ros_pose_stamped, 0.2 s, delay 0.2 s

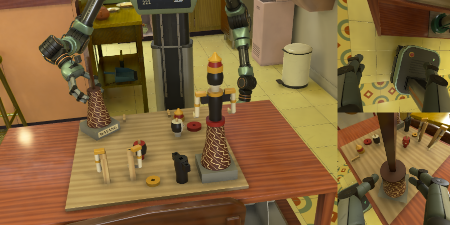R 537 -238 986, 35 66 -66, 89 -46 1, 67, tips 0 -42 145, 12 42 147, -12 41 147. L 107 339 578, 29 -13 -95, 16 -97 19, 126, tips 0 75 145, 12 -74 147, -12 -74 147. Base. Camera 1803 202 1571, -88 -11 -46, -9 99 -6
right_pose: {position: {x: 0.5367, y: -0.2381, z: 0.9861}, orientation: {x: -0.779, y: -0.473, z: -0.354, w: 0.211}}
right_gripper: {position: 0.0667}
right_thumb: {thumb_x: 0.0000, thumb_y: -0.0424, thumb_z: 0.1455}
right_index: {index_x: 0.0115, index_y: 0.0415, index_z: 0.1469}
right_middle: {middle_x: -0.0115, middle_y: 0.0414, middle_z: 0.1466}
left_pose: {position: {x: 0.1066, y: 0.3390, z: 0.5782}, orientation: {x: 0.983, y: 0.095, z: 0.138, w: 0.082}}
left_gripper: {position: 0.1261}
left_thumb: {thumb_x: 0.0000, thumb_y: 0.0751, thumb_z: 0.1454}
left_index: {index_x: 0.0115, index_y: -0.0741, index_z: 0.1465}
left_middle: {middle_x: -0.0115, middle_y: -0.0741, middle_z: 0.1465}
base: {forward: 0.0000, left: 0.0000, turn_left: 0.000}

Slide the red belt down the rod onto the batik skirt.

right_pose: {position: {x: 0.5264, y: -0.2799, z: 1.0220}, orientation: {x: -0.796, y: -0.448, z: -0.358, w: 0.192}}
right_gripper: {position: 0.0672}
right_thumb: {thumb_x: 0.0000, thumb_y: -0.0423, thumb_z: 0.1455}
right_index: {index_x: 0.0115, index_y: 0.0422, index_z: 0.1469}
right_middle: {middle_x: -0.0115, middle_y: 0.0411, middle_z: 0.1466}
left_pose: {position: {x: 0.1064, y: 0.3386, z: 0.5785}, orientation: {x: 0.983, y: 0.095, z: 0.138, w: 0.081}}
